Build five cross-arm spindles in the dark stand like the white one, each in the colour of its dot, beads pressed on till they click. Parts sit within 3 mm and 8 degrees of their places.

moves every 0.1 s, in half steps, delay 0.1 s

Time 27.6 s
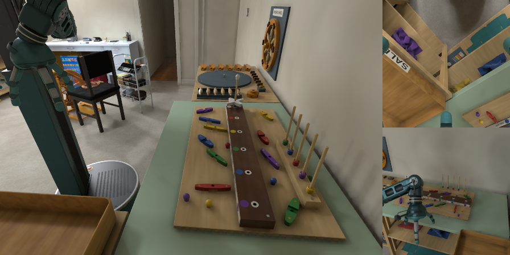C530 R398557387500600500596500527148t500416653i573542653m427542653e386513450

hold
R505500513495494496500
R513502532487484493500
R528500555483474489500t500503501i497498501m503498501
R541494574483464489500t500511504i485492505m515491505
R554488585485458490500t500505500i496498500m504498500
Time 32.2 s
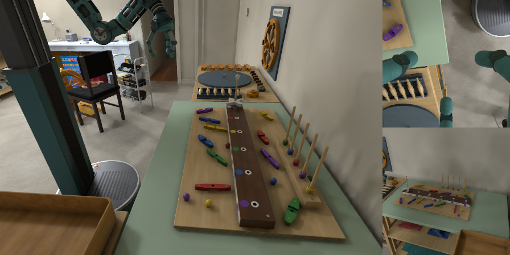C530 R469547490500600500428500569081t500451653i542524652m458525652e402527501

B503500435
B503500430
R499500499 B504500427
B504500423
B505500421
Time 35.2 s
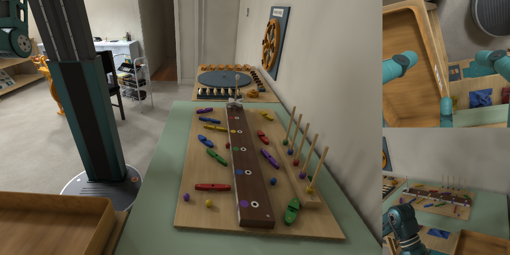C530 R337547364500600500574500568081t500451653i542524652m458525652e351527430

B502500474
B501500480
R501500499 B500500486
B500500492
B503500498
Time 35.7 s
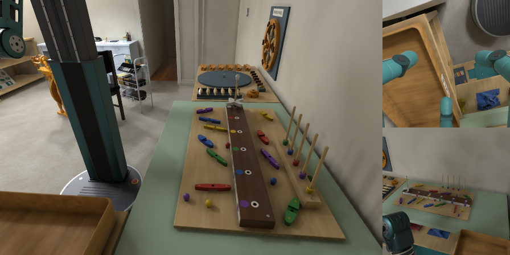C530 R327547365500600500579500562081t500451653i542524652m458525652e346527430

B514500500
R501500498 B529500500
B544500499
B552500498
B553500498
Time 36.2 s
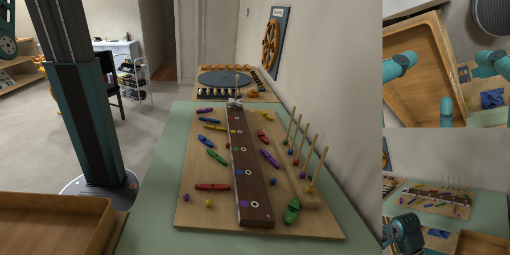C530 R327547353500600499579500562081t500451653i542525652m458525652e345527420

B546500498
B532500498
B515500499
B503500504
B499500514
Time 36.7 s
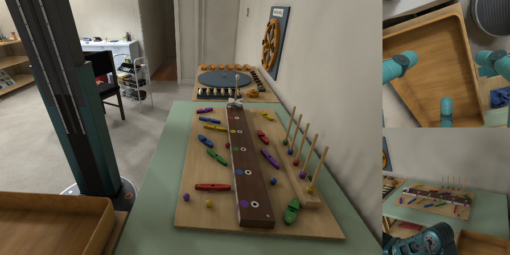C530 R324548333500600501579499561081t500451653i542525652m458525652e343527399

B499500525
B501500535
R502504491 B502500544
B503500552
R503500500 B503500559
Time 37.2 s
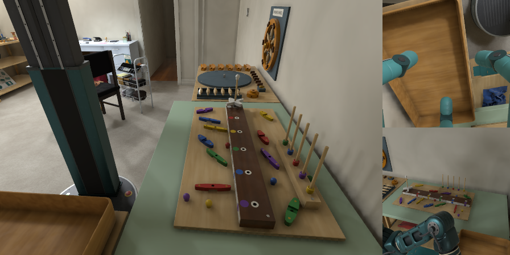C530 R338548332500600500572500570081t500451653i542525652m458525652e349527399

B503500566
B503500572
B503500576
B503500580
R502500499 B503500583
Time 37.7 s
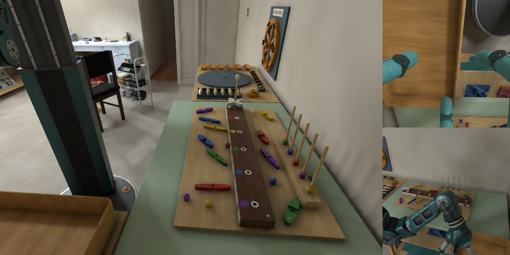C530 R370547332500600500552500585081t500451653i542525652m458525652e363527399

B504500585
B504500585
B504500584
B503500582
B503500578
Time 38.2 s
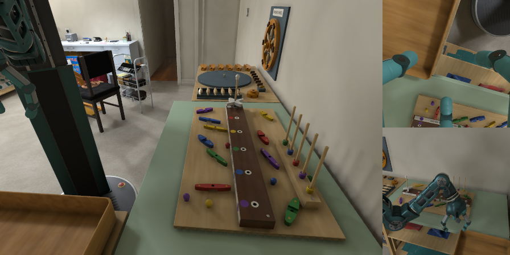C530 R408547343500600500524500597081t500451653i542525652m458525652e380527405

B503500574
B503500569
B503500562
B502500555
B502500546
